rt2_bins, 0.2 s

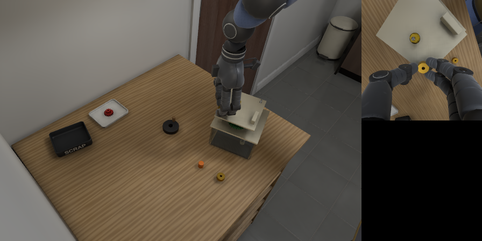R 646 -117 175, 0 0 -100, -77 63 0, 14, tips 0 -18 176, 15 18 178, -15 18 178. Base. Camera 387 428 754, 41 -53 -74, -77 -63 3

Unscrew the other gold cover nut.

0 128 129 128 129 128 203 255 128 128 128 128 128 128 128 128 128 128 128 128
